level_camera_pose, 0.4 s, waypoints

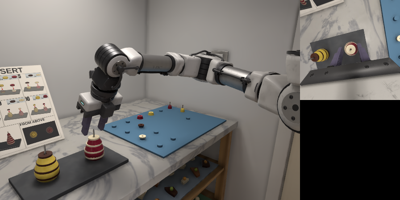R -162 242 585, -32 90 29, 69 1 73, 44. Base. Camera 352, 0 25 97, 100 -2 0
R460560396468590529569501573044 B500500500

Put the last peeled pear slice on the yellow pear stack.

R466548413468590529569501573044
